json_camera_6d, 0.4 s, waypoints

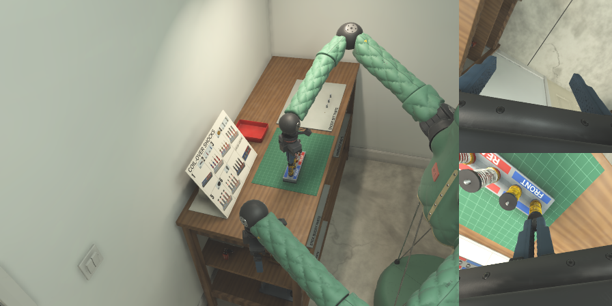R 274 30 1805, 12 73 67, 48 55 -68, 6. L 100 336 1348, 13 73 67, -3 68 -73, 110. Base. Camera 1395, -12 -73 -67
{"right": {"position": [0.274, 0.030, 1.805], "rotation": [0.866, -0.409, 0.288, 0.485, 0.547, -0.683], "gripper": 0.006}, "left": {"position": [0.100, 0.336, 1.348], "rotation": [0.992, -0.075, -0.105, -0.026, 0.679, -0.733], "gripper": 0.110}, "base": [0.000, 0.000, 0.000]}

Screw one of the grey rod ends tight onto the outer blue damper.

{"right": {"position": [0.274, 0.031, 1.805], "rotation": [0.921, 0.169, -0.351, -0.369, 0.663, -0.651], "gripper": 0.000}, "left": {"position": [0.100, 0.336, 1.348], "rotation": [0.992, -0.074, -0.104, -0.026, 0.680, -0.733], "gripper": 0.110}, "base": [0.000, 0.000, 0.000]}
